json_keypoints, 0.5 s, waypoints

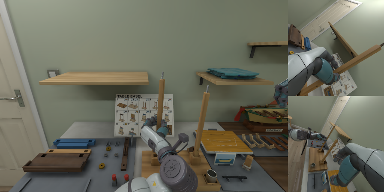R 644 -509 1207, 12 17 -98, 56 80 21, 54, tips 21 21 153, 34 95 155, 9 96 155. L 760 -67 1077, 93 -36 -2, -36 -93 -1, 12, tips 21 -43 153, 31 -75 154, 6 -75 154. Base. Head 0 20. Camera 242 0 1389, 94 0 -34, 0 -100 0
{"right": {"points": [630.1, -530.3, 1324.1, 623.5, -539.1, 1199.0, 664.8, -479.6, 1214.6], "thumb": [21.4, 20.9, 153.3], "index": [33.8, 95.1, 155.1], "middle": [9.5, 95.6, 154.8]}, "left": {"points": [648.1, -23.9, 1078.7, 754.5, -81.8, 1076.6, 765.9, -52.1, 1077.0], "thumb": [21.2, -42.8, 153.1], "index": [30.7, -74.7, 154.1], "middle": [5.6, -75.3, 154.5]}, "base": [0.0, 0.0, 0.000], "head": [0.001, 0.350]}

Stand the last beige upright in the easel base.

{"right": {"points": [630.4, -529.8, 1323.7, 623.5, -539.0, 1198.5, 665.2, -479.0, 1214.1], "thumb": [21.4, 21.0, 153.3]}, "left": {"points": [673.9, 18.2, 1078.0, 754.2, -71.5, 1076.5, 768.1, -56.8, 1076.6], "thumb": [25.2, -76.4, 139.2], "index": [29.2, -54.9, 146.2], "middle": [6.8, -64.5, 150.0]}, "head": [-0.002, 0.351]}
